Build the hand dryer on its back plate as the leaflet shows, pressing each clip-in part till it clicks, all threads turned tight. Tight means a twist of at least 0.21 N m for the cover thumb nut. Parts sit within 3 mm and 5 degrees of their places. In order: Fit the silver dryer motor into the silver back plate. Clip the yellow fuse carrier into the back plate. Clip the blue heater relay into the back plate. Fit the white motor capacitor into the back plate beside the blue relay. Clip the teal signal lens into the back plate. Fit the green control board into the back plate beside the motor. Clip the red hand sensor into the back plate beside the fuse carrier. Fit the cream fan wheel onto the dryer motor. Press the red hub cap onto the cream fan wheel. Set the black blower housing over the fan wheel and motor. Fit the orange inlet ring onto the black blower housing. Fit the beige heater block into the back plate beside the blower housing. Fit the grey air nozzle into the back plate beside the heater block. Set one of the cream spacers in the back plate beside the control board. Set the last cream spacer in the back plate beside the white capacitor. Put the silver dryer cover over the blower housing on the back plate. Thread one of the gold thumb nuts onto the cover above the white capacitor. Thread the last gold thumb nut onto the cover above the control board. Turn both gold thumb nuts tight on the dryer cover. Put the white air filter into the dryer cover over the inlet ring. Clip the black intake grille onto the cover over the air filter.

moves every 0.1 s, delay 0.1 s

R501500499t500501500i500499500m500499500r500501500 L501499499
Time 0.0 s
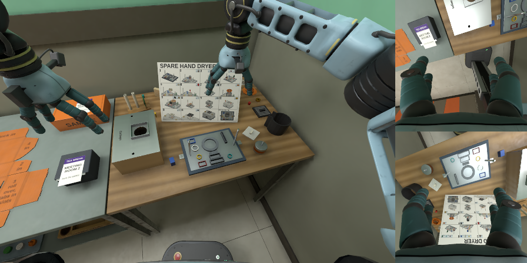C551 R520575359500600500400500501111t519434631i519566631m481566631r481434631e569532300 L422566313500600500600500499112t519566631i519434631m481434631r481566631e381511248

R507507498500498500500t500512500i500488500m500488500r500512500
R517518496500495500500
R531534495500491500500t500511500i500489500m500489500r500511500
R543547493500487500500t500511499i500490499m500490499r500510499
R551557493500484500500t500511500i500490500m500490500r500510500
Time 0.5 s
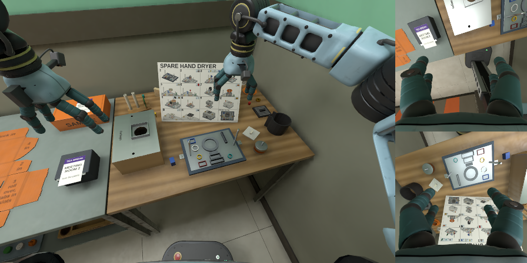C551 R528584358500600500400500493087t519449631i519552631m481552631r481448632e577535299 L422566313500600500600500499112t519566631i519434631m481434631r481566631e381511248

R554561492500483500500t500506500i500494500m500494500r500506500
R555563491500483500500t500513500i500479500m500479500r500521500
R555563491500483500500t500503500i500496500m500496500r500504500
R554563491500483500500t500505500i500493500m500493500r500507500 L500500498
R553563492500483500500t500497500i500505499m500505499r500495499
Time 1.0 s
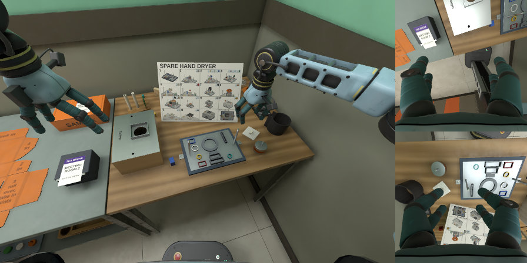C551 R549609356500600500405500470062t519461631i519539632m481539632r481461632e592546293 L422566313500600500600500499112t519566631i519434631m481434631r481566631e381511248

R551563492500484500500
R548562492500485500500
R540554493500487500500
R531543494500490500500
R521528496501494499500
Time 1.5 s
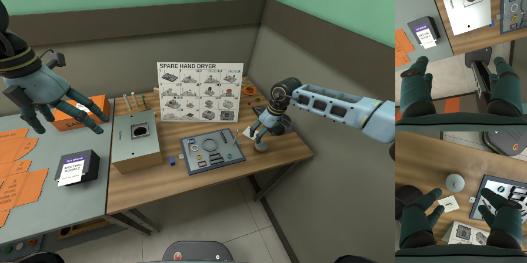C551 R566632353499600499413499452067t519459631i519542631m481542631r481458631e599556287 L422566313500600500600500499112t519566631i519434631m481434631r481566631e380511248

R511515497
hold
R501501499
R500500499500500500500
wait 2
R499509500
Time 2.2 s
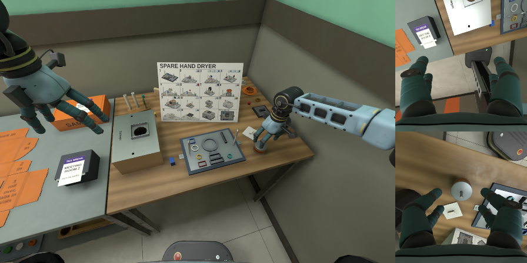C551 R569636353500600500414500449067t519459631i519542631m481542631r481458631e600557286 L422566313500600500600500499112t519566631i519434631m481434631r481566631e381511248

R498518501
R498528501
R498532501
R499531500e489511507
R500525499
